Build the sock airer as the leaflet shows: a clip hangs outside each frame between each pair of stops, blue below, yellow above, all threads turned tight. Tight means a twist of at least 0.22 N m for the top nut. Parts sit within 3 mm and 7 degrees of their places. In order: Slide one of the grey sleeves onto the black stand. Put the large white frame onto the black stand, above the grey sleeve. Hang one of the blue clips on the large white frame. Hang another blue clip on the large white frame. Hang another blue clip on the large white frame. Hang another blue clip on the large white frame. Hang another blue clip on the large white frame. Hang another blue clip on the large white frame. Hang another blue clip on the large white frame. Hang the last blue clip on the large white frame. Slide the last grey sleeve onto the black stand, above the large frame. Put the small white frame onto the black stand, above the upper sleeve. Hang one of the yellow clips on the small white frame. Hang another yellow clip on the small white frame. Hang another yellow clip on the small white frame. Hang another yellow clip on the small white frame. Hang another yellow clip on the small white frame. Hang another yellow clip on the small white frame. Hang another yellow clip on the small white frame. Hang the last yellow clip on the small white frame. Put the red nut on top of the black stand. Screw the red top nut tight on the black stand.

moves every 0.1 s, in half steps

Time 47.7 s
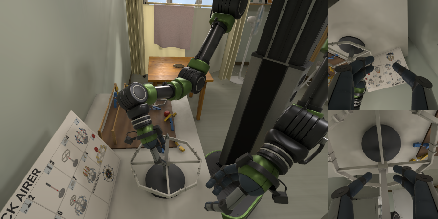C535 R503625357543590505492499600046t500466645i512530647m488529646e534590436 L533599306441581503462476411040t500529646i512472646m488472646e622606372

R443426563499506507500
R436430592498510510500
R435438615497512512500
R437446627497512512500
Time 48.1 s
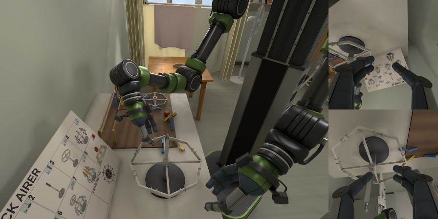C535 R493613368538592502497499600044t500468645i512530647m488529646e530591442 L533599306441581503462476411040t500529646i512472646m488472646e622606372

R439456633498512514500
R441466636499512513500
R444476639501512513500
R448484642501510513500
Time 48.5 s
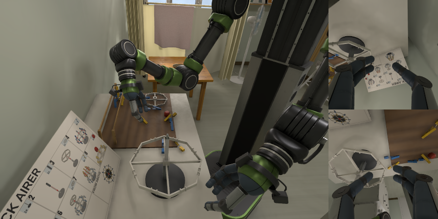C535 R481605394529596497506502600044t500468645i512530647m488529646e529595453 L533599306441581503462476411040t500529646i512472646m488472646e622606372

R453494644501510513500
R456502647502510514500
R461512647503512512500
R465520647503512512500
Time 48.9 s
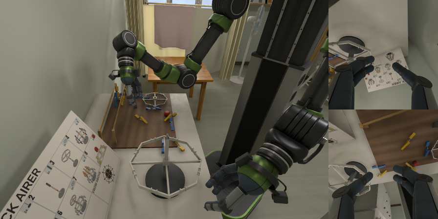C535 R473605416522597495511502599044t500468645i512530647m488529646e529599465 L533599306441581503462476411040t500529646i512472646m488472646e622606372

R472528647503510512500
R475536645503510512500
R479542643503510512500
R482548642505510511500
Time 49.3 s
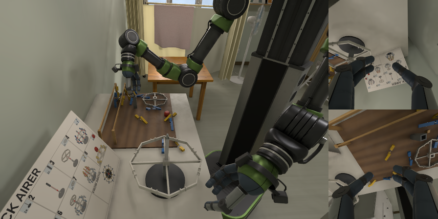C535 R467610441515599495518502598044t500468645i512530647m488529646e534603475 L533599306441581503462476411040t500529646i512472646m488472646e622606372

R486552640505510511500
R488556639504510509500
R492560638504508509500
R493564637504508509500
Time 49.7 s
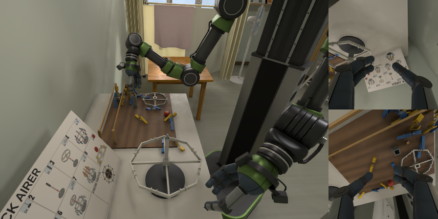C535 R464621469509600496524502597044t500468645i512530647m488529646e540606484 L533599306441581503462476411040t500529646i512472646m488472646e622606372

R496570633504508509500
R498572632506508508500
R503576628506508508500
R506576625506508508500
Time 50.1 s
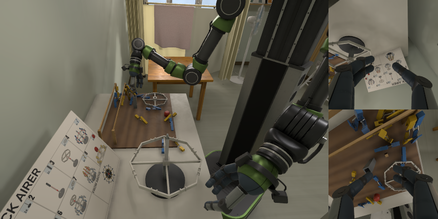C535 R463633492504600498529501596044t500468645i512530647m488529646e545607489 L532599306441581503462476411040t500529646i512472646m488472646e622605372

R507572609
R506558583502504505500
R506538552502504504500
R505518526
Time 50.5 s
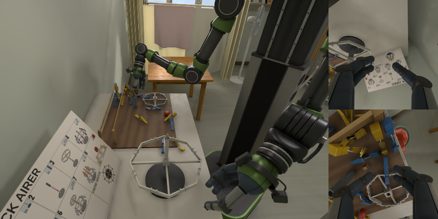C535 R464645508500600499532501595044t500468645i512530647m488529646e547607493 L532598306441581503462476411040t500529646i512472646m488472646e622605372

R504506509
R503500501503500501500
R502498499
hold
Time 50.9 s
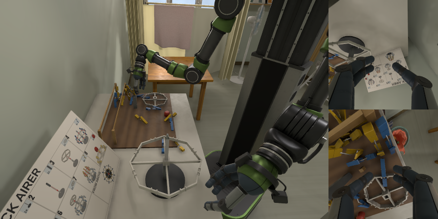C535 R464646509500600500532500595044t500468645i512530647m488529646e547607493 L532599306441581503462476411040t500529646i512472646m488472646e622605372

R502502499t500504500i500495500m500496500
R506508499501500502500
R508522499t500504500i500495500
R510536498500500504500t500504500i500495500m500496500
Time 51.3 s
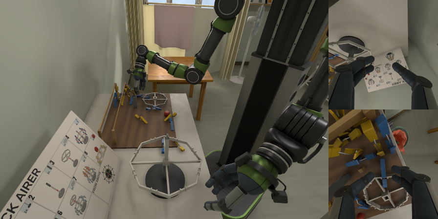C535 R464647509499600501532500595036t500472645i512525647m488526646e548608492 L532599306441581503462476411040t500529646i512472646m488472646e622605372

R507544497500498504500t500504500
R505544498t500500501i500499500m500501500
R502534499t500504499i500496499m500497500
R501524502t500502500i500499500m500498501
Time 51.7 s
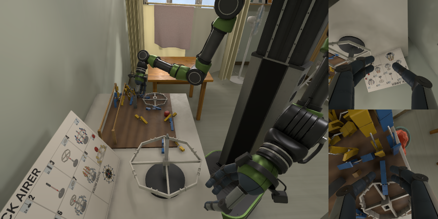C535 R465655509498600501532500595031t500475645i512522646m488524646e551608491 L532599306441581503462476411040t500529646i512472646m488472646e622605372

Rt500505499i500496499m500497500
R503504501t500500501i500501500m500499500
hold
Ri500502501
hold
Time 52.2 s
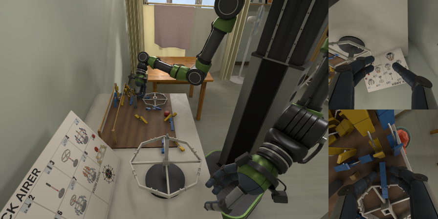C535 R465657509498600501531500595028t500477646i512522647m488522646e551609491 L532599306441581503462476411040t500529646i512472646m488472646e622605372

hold
Rt500506500i500495500m500496500 Lt500495500i500505500m500505500
hold
Rt500506500i500494500m500496501 Lt500495500
Rt500506500i500495500m500496501 Lt500497499
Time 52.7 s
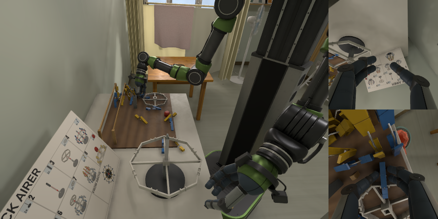C535 R465657509497600501531500595017t500483646i512517647m488518647e551609491 L532599306441581503462476411030t500524646i512477646m488477646e622605372

Rt500506500i500495500m500495500 Lt500494498i500504499m500504499
Rt500506500i500494500m500494500 Lt500498500i500501500m500501500
Rt500506500i500494500m500494500 Lt500496499i500503499m500503499
Rt500501500i500500499m500497500 Lt500503501i500499501m500499501
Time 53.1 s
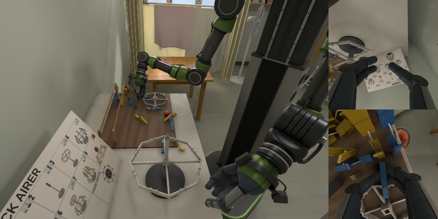C535 R465656509497600501531500595009t500487647i512513648m488514648e551609491 L532599306441581503462476411024t500520645i512479646m488479646e622605372

Rt500505497i500497498m500497498
Rt500508496i500494497m500495497 Lt500503501
Rt500510495i500492497m500493497
Rt500509496
